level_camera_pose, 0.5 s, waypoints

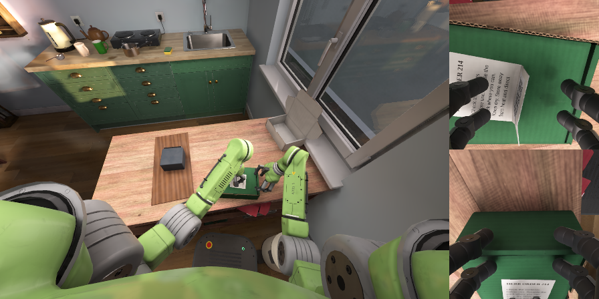R 176 712 302, -35 94 4, -6 2 -100, 60, tips 19 -38 146, 18 38 147, -18 38 147, -18 -38 146. L 25 694 308, -12 99 1, -99 -12 -5, 72, tips 18 44 146, 18 -44 147, -18 -44 147, -18 44 147. Base. Camera 1577, 0 82 57, 100 0 0
R544678325465594504494502400060t500500500i500500500m500500500r500500500 L506673327488599501401488495072t500500500i500500500m500500500r500500500 B500500500

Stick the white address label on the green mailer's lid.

R544679325466594502495500400060m500499500r500495501 L511675328486599501401486505072t500501500
